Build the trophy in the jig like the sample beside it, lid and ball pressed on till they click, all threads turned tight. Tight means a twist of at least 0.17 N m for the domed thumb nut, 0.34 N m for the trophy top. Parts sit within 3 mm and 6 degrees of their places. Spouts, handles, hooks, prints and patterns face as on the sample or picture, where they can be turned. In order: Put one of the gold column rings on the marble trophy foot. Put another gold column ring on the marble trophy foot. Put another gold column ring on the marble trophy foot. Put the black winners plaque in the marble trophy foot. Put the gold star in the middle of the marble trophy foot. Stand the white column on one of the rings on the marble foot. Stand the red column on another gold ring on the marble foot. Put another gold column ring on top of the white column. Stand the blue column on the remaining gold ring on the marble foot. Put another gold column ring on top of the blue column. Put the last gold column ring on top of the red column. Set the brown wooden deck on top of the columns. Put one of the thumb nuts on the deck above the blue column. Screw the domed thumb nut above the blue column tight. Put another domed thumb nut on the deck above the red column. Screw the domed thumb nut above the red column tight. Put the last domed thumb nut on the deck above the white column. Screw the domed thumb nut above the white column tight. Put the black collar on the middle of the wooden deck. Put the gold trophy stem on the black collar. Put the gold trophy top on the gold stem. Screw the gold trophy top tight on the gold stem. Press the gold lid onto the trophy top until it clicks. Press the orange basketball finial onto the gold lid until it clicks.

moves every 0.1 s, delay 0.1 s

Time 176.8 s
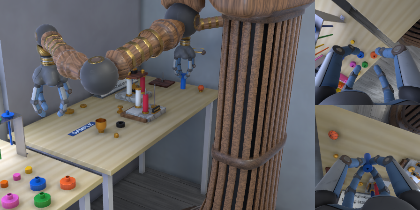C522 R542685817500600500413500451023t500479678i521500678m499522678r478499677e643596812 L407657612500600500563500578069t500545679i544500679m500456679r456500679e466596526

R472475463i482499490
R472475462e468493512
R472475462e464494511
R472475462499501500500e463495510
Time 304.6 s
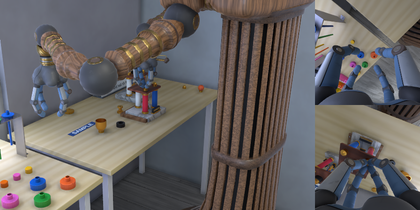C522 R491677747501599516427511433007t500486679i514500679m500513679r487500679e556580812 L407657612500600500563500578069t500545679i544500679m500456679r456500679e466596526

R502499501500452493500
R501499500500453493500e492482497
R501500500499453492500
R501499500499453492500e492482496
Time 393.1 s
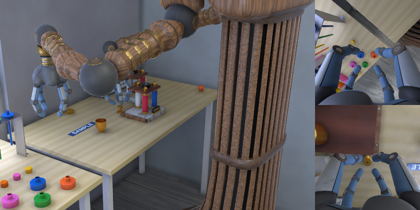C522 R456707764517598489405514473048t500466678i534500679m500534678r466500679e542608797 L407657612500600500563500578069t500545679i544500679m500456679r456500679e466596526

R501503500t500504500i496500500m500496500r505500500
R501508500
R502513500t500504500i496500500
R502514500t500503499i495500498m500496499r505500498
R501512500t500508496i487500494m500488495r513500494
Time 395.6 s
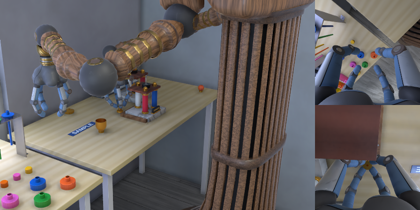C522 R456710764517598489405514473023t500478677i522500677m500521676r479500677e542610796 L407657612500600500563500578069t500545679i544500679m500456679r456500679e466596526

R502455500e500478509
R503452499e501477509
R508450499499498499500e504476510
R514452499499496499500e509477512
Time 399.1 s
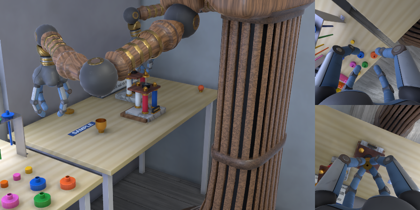C522 R491661761525597500420521443023t500478677i522500677m500521677r479500678e563583814 L407657612500600500563500578069t500545679i544500679m500456679r456500679e466596526

R501506500
R502511500
R502515500m500488494r517501491
R501516500
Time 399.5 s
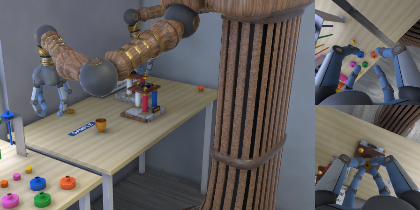C522 R491665760525597499420521443023t500478677i522500677m500521677r479500678e563586814 L407657612500600500563500578069t500545679i544500679m500456679r456500679e466596526

R501514500e497505498
R502511500
R502507500
R502504500
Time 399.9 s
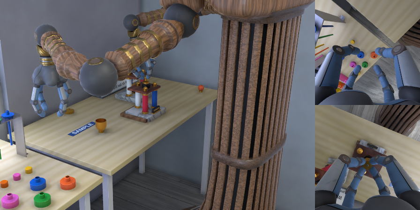C522 R491670761526597500420521443023t500478677i522500677m500521677r479501678e562588813 L407657612500600500563500578069t500545679i544500679m500456679r456500679e466596526

hold
hold
R501501500t500503498i492500496m500494497r508500496
Rt500501500i499500500m500499500r501500500
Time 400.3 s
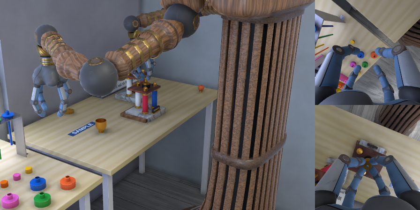C522 R491671761525597500420521443023t500478677i522500678m501521677r479501678e562588813 L407657612500600500563500578069t500545679i544500679m500456679r456500679e466596526

Rt500499500i501500500m500501500r499500500
R502500500t500499500i501501500m500502500r498500500
Rt500498500i502501500m500503500r498500500
R502498500t500498500i502501500m500503500r497500500
R502493500t500490500i510500500m499510501r488500500
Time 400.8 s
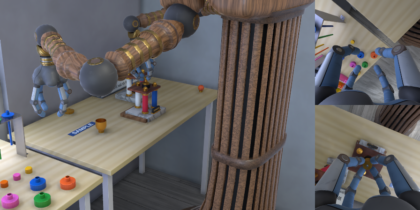C522 R491671760525597500420521443030t500475677i525500678m501524677r476500678e562588813 L407657612500600500563500578069t500545679i544500679m500456679r456500679e466596526

R501486500t500485501i515500501m499516502r483500501
R500481499500499500500
R499479497500498501500i508500501m500509501
R494485492500494501500i504500500
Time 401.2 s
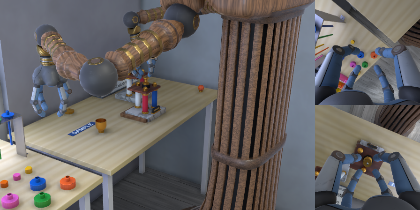C522 R490664760525597500421520442059t500460678i539500679m500539679r460500679e562585814 L407657612500600500563500578069t500545679i544500679m500456679r456500679e466596526

R489494486500488501500m500502500e481493493
R483503479500483502500e473499488
R478509474499480504500e470503485
R474514469499476504500e467506482
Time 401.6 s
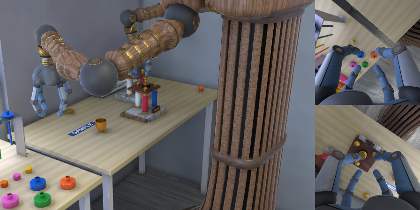C522 R482664751521598505436518425061t500460678i541500679m500541679r459501679e552584809 L407657612500600500563500578069t500545679i544500679m500456679r456500679e466596526

R471516465498472505500e464507478
R470517463498470505500t500499501e465510476
R469517463498470505500e467508476
R469518463497470505500e468507475
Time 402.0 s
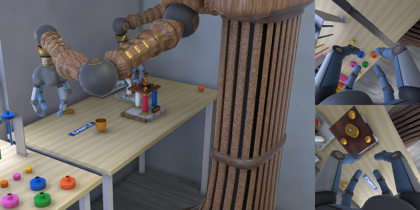C522 R470671738514599509469513406062t500459679i541500679m500541679r459500679e540586802 L407657612500600500563500578069t500545679i544500679m500456679r456500679e466596526

R468518463496470505500
R468517463495470504500
R468517463495470504500
R468517464495470504500e474508471
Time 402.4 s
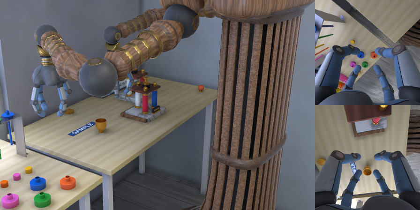C522 R454680719504600507519506402062t500459679i541500679m500541679r459500679e524592787 L407657612500600500563500578069t500545679i544500679m500456679r456500679e466596526

R470517465496471503500
R473518470496475502500
R478521475496480502500
R485527483497486502500
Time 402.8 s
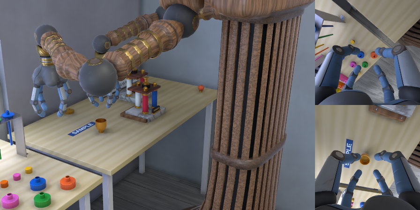C522 R443687707501600502551501414062t500459679i541500679m500541679r459500679e517594777 L407657612500600500563500578069t500545679i544500679m500456679r456500679e466596526

R492531491498492502500e494516485
R497526496499496501500
R500517500
R502508501
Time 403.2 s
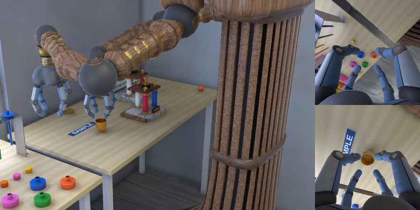C522 R439700703501600500561500421062t500459679i541500679m500541679r459500679e513602770 L407657612500600500563500578069t500545679i544500679m500456679r456500679e466596526

R501502501
R501500500
hold
hold
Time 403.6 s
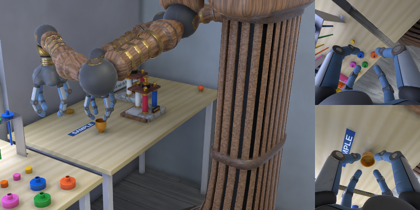C522 R439701703500600500561500421062t500459679i541500679m500541679r459500679e514602770 L407657612500600500563500578069t500545679i544500679m500456679r456500679e466596526

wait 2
R502504500
R502510500
R502516500
R501519500500500501500
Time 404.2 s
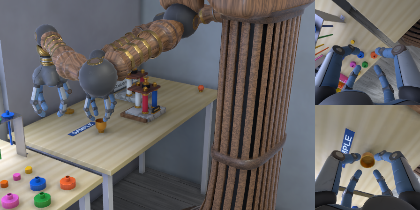C522 R439704703500600500561500421062t500459679i541500679m500541679r459500679e514605769 L407657612500600500563500578069t500545679i544500679m500456679r456500679e466596526

R502516500
R502510501
R501504500
hold
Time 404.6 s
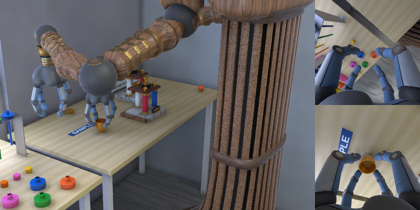C522 R439710703500600500561500421062t500459679i541500679m500541679r459500679e515608768 L407657612500600500563500578069t500545679i544500679m500456679r456500679e466596526

hold
hold
Rt500506500i495500500m500495500r505500500
hold
Rt500506500i495500500m500495500r506500500
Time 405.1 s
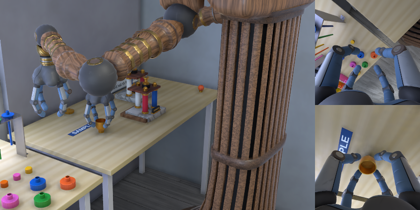C522 R439711703500600500561500421060t500460679i540500679m500540679r460500679e515608768 L407657612500600500563500578069t500545679i544500679m500456679r456500679e466596526

Rt500504500i495500500m500495500r505500500
Rt500505498i494500498m500494498r506500498
Rt500511495i486500494m500486494r514500494
R501496501t500514493i481500491m500481491r519499491e498496499
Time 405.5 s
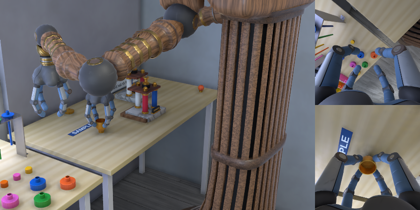C522 R439710703500600500561500421048t500467679i534500678m500534679r466501679e515608768 L407657612500600500563500578069t500545679i544500679m500456679r456500679e466596526

R501489501t500512494i484500492m500483492r517499492e497493500
R503481502500499500500e500490505
R507475506500497500500t500513495i483499493m500481492r518500492e502487510
R513470513500493500500t500514493i481499491m500479490r520500490e507483518
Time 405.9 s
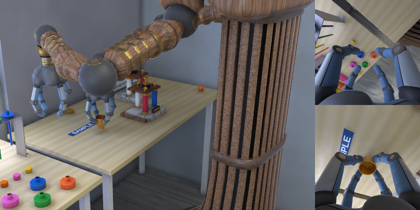C522 R440704704499600500562501422047t500467678i533501678m500534678r467500678e515603771 L407657612500600500563500578069t500545679i544500679m500456679r456500679e466596526

R521468521500488500500t500515493i480499491m500478490r521500490e514481527
R526468527500485499500m500479490e520481532
R529469531500483499500e523480533
R530469532500482499500e525477533
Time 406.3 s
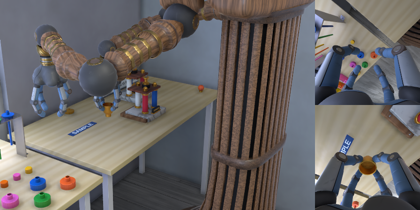C522 R450690715499600500578501437047t500468678i533500678m500534678r467501678e524594786 L407657612500600500563500578069t500545679i544500679m500456679r456500679e466596526

R531469532500482499500e527475532
R531468532500482499500
R531468532500482499500
R531469532500482499500
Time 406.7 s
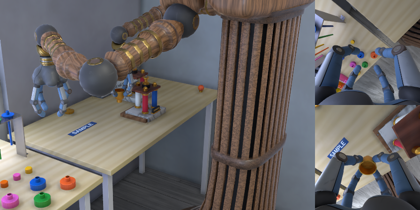C522 R463676729499600500592501460047t500468678i534500678m500534678r467501678e537584800 L407657612500600500563500578069t500545679i544500679m500456679r456500679e466596526

R531469532500482499500e534476525
R531468532500482499500e534475522
R530468532500482499500e535475520
R530469532500482499500e538477518
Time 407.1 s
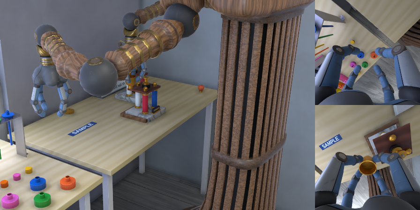C522 R476663743499600500599501486047t500468678i534500678m500534678r467501678e554573811 L407657612500600500563500578069t500545679i544500679m500456679r456500679e466596526

R530469532500482499500e538478516
R529471531500483499500e537480513
R527476527500485499500e535485511
R521485522500488499500e526491507
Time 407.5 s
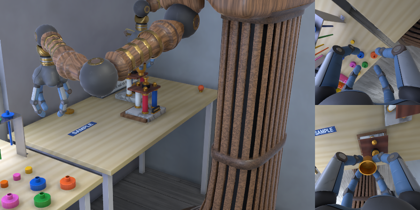C522 R487652754499600500600501509047t500468678i534500678m500534678r467501678e567566816 L407657612500600500563500578069t500545679i544500679m500456679r456500679e466596526

R515496516500491499500e518497505
R510505509500495500500
R504510504500498500500
R502510501
